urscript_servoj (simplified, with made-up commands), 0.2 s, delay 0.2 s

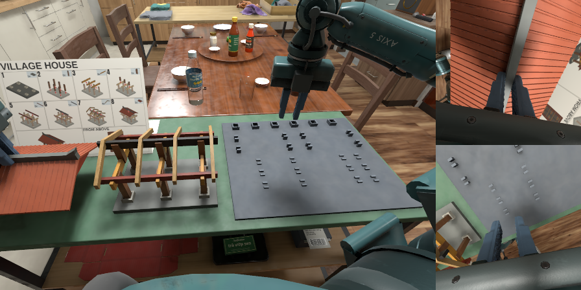R joints 92 74 -76 110 -84 105 -106, 397 -364 222, 0 0 -100, -60 -80 0, 21. L joints 105 29 -114 60 -71 82 -84, 597 245 162, 0 0 -100, 93 -37 0, 11. Torso joints 315. Base. Head -26 43. Camera 104 -36 498, 66 -32 -68, -44 -90 0
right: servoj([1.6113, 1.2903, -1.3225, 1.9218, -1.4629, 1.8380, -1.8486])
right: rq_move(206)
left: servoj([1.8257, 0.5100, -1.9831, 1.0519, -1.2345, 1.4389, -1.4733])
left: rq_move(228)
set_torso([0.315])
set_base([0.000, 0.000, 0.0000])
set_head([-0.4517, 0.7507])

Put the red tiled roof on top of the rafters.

right: servoj([1.6112, 1.2914, -1.3225, 1.9226, -1.4628, 1.8375, -1.8489])
left: servoj([1.9084, 0.4797, -1.9477, 1.0781, -1.2073, 1.5274, -1.4129])
left: rq_move(255)
